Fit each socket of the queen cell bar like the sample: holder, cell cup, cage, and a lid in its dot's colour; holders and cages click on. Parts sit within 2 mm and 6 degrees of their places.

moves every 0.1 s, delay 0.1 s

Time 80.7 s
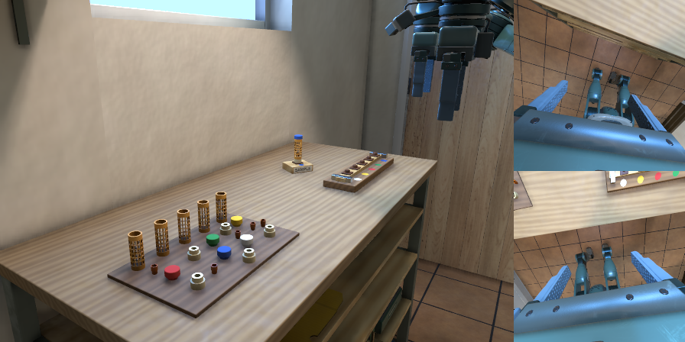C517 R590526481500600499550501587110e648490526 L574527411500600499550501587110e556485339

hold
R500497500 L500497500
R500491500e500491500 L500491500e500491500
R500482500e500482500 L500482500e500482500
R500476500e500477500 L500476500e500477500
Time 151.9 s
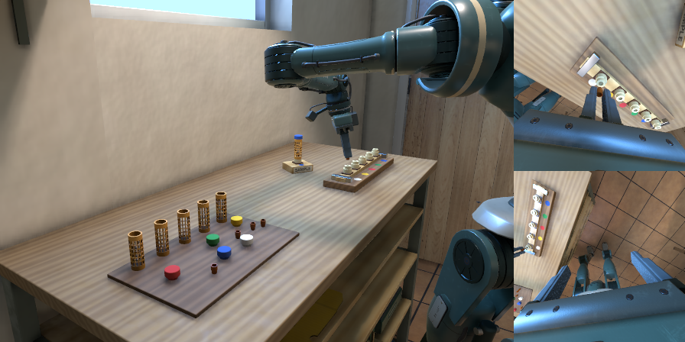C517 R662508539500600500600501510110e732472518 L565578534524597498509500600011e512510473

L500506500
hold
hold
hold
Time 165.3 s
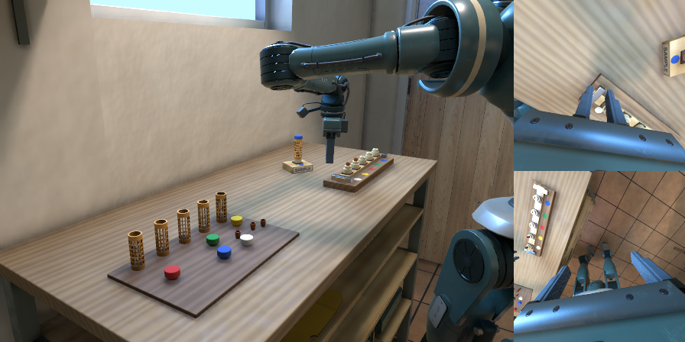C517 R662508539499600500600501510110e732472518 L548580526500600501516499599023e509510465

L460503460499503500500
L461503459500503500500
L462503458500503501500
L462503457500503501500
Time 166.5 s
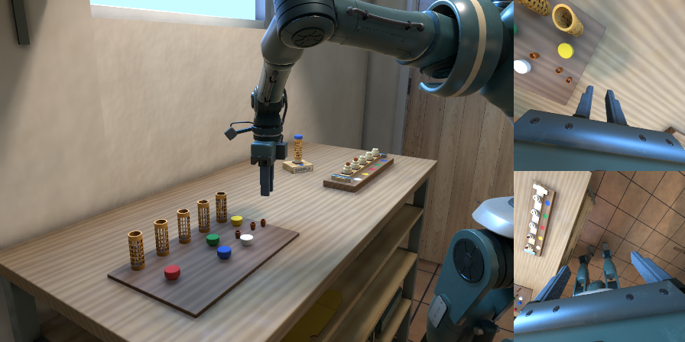C517 R662508539499600500600501510110e732472518 L502584471500600500529500596023e515488410

L473503451500504500500
L474505451500503500500
L479508457500502500500e512498484
L484511465500502500500e508504488
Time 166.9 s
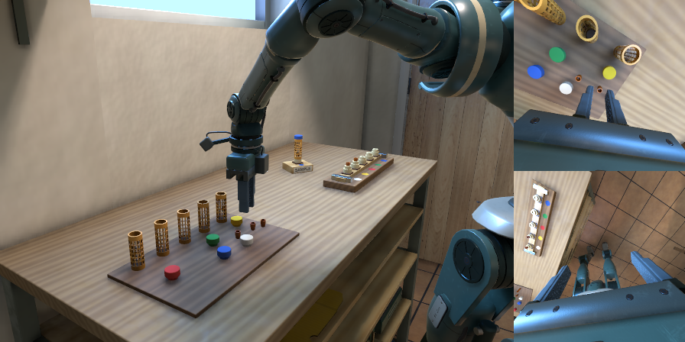C517 R662508539499600500600501510110e732472518 L492585453500600501533499594023e521484400

L490512479
L495510490499501501500
L499506498
L500502500
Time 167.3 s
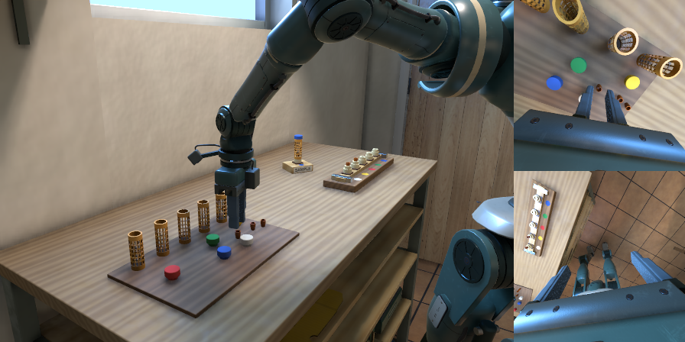C517 R662508539499600500600501510110e732472518 L487590442500600500535500594023e523486397

hold
hold
L501507501
L501514501
L500514500
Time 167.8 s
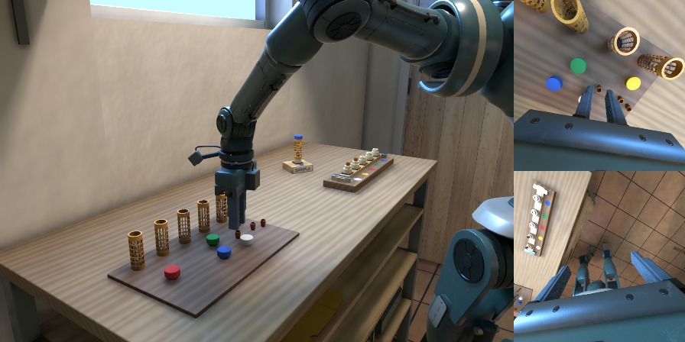C517 R662508539499600500600501510110e732472518 L487591442499600500535500594023e523486398

L500510500
hold
hold
L500500500
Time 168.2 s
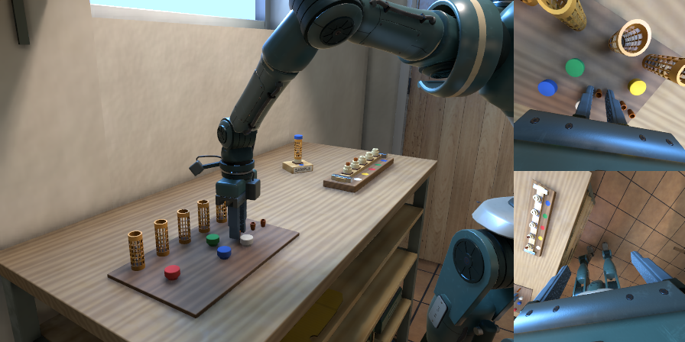C517 R662508539499600500600501510110e732472518 L487596442500600500535500594023e521488400

L500500500500500499487
hold
L500500500500500500500
hold
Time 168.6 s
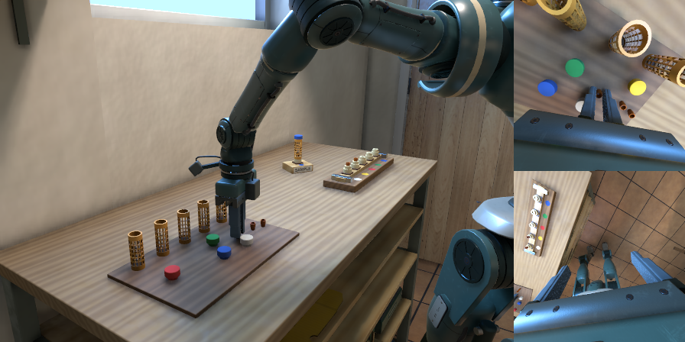C517 R662508539499600500600501510110e732472518 L487596442500600500535500594011e521488400

hold
hold
L501491502
L503483506500499500500
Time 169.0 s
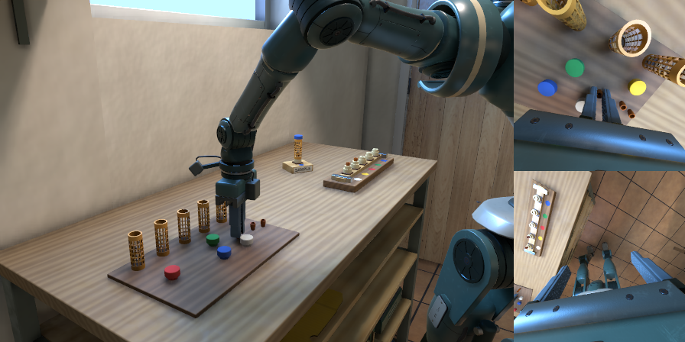C517 R662508539499600500600501510110e732472518 L487596442500600500535500594011e521488400

L510480520e502494499
L517483535500498500500e496498506
L523488546500497500500e490501514
L526493550500497500500e486505520
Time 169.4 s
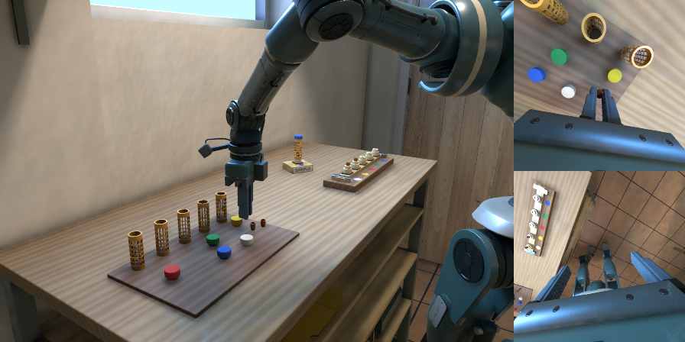C517 R662508539499600500600501510110e732471518 L492588453500600500533500594011e521486400

L527495551500497500500e484510523
L528495550
L529495550500497499500
L530496549500497499500
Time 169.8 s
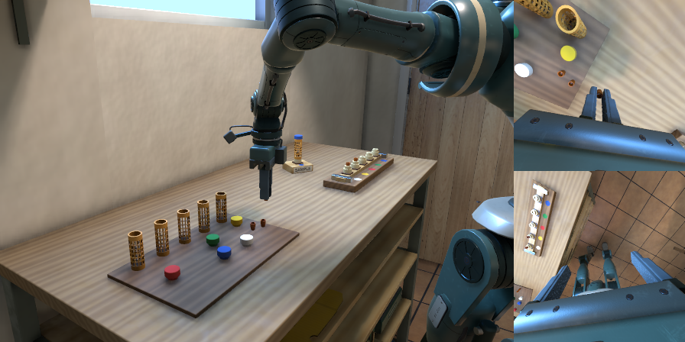C517 R662508539499600500600501510110e732472518 L504586474500600500530500596011e515489409

L531495548500497500500
L532495548500497500500
L533495547501497500500
L534495547501497500500
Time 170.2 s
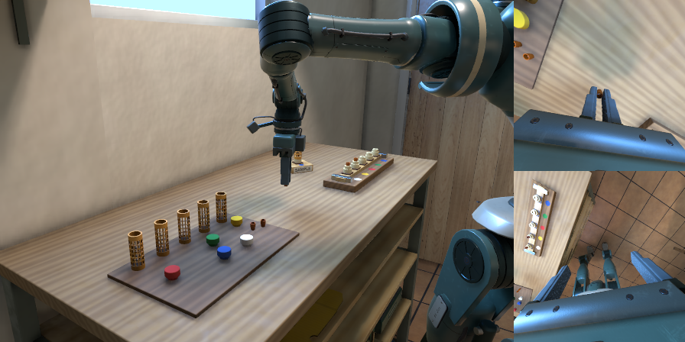C517 R662508539499600500600501510110e732472518 L516584492500600499525501597011e508495424

L535495546
L536495545500497499500
L537496544500497499500
L537496544500497500500
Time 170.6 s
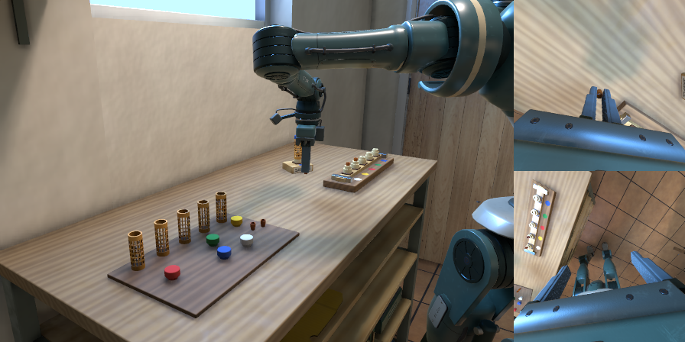C517 R662508539500600500600501510110e732472518 L531582511500600500522500598011e506503443

L538495543500497500500e508512552
L539495542
L540495541501498500500
L541495540500497500500
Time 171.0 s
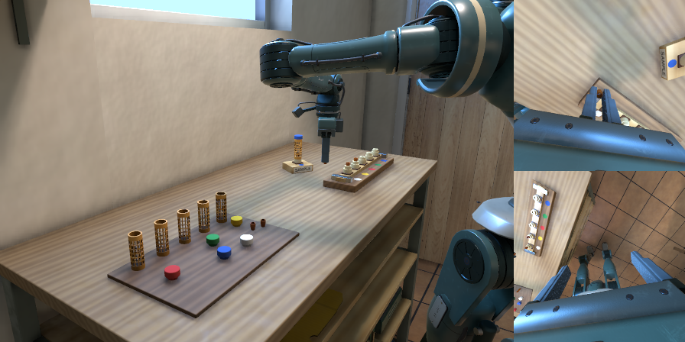C517 R662508539500600500600500510110e732472518 L549580531500600500518500598011e509509465

L542495540500497500500
L543495539500497500500
L543496538501497500500
L542497536501497500500
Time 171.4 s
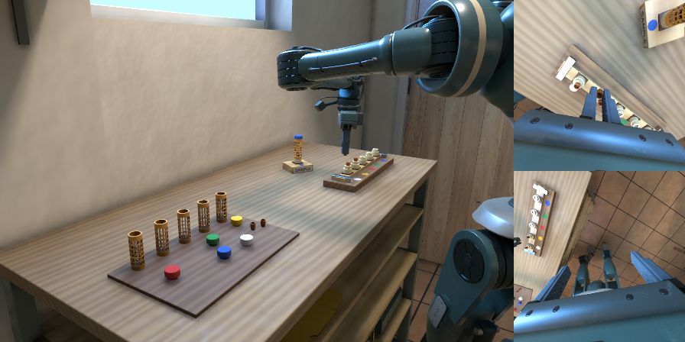C517 R662508539500600500600500510110e732472518 L567578548500600499513501599011e519513486

L536501531
L528505524500499500500
L517508514500499499500
L508509506
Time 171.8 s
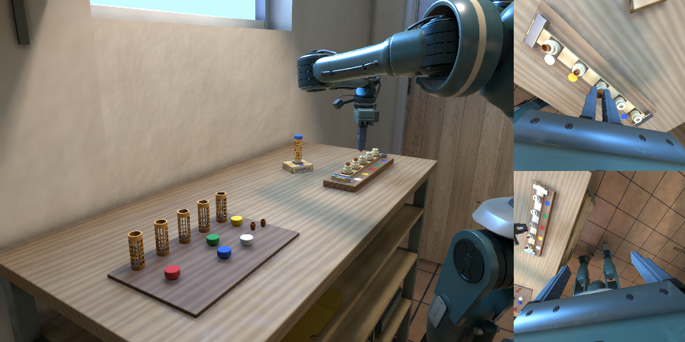C517 R662508539499600500600501510110e732472518 L581578559499600500510500599011e532515501

L502508501
L500506500
hold
hold
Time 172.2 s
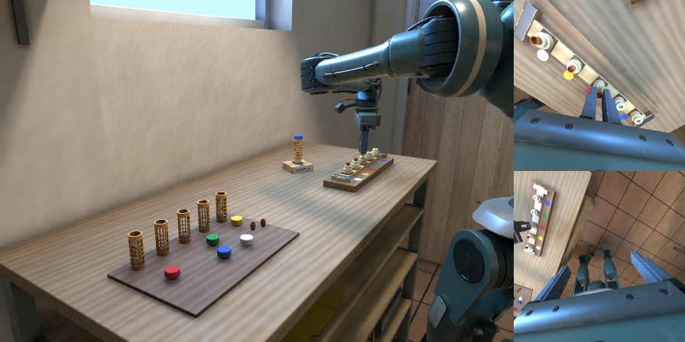C517 R662508539499600500600501510110e732472518 L582581560500600500510500600011e535517502

hold
L500501500
L501503500
L501505500
L500506500
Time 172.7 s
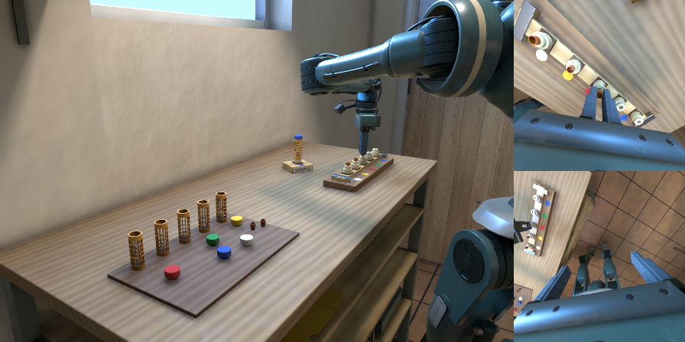C517 R662508539499600500600501510110e732472518 L583582560500600500510500600011e535517502

hold
hold
hold
hold
L500502500
